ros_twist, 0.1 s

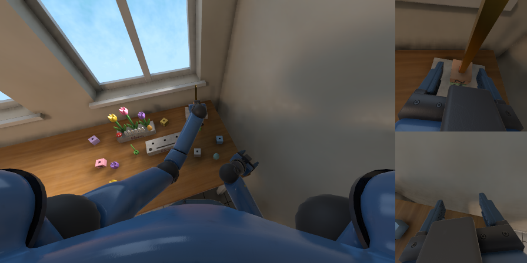R 363 -264 854, 51 -64 -57, -79 -62 0, 72. L 721 10 868, 79 8 -61, 10 -100 0, 72. Base. Head 0 56. Camera 101 0 1492, 56 0 -83, 0 -100 0

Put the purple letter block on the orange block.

right_twist: {linear: {x: 0.000, y: 0.000, z: 0.000}, angular: {x: 0.00, y: 0.00, z: 0.00}}
right_gripper: {position: 0.072}
left_twist: {linear: {x: -0.018, y: -0.002, z: 0.010}, angular: {x: 0.00, y: 0.00, z: 0.00}}
left_gripper: {position: 0.072}
cmd_vel: {linear: {x: 0.000, y: 0.000}, angular: {z: 0.00}}
head: {pan: 0.00, tilt: 0.00}
